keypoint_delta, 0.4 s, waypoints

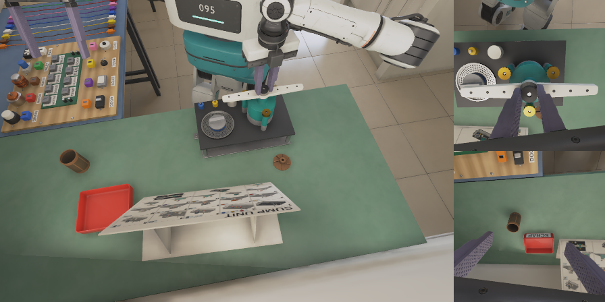R -466 448 526, -3 88 -48, 100 0 -5, 128. L 91 559 484, 0 100 0, 96 0 29, 27. Base. Camera 1572, -3 90 44, 100 3 0

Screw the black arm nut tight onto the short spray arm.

R500500500 L500500500510500505490500495
